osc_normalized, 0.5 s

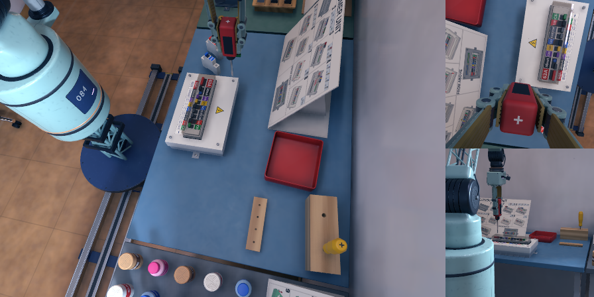R 683 109 231, 1 0 -100, -100 -1 -1, 41. Camera 838 -455 794, -17 38 -91, 97 20 -10

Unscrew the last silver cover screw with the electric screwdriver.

[-0.006, -0.016, -0.097, 0.010, -0.015, 0.000, 0.63]
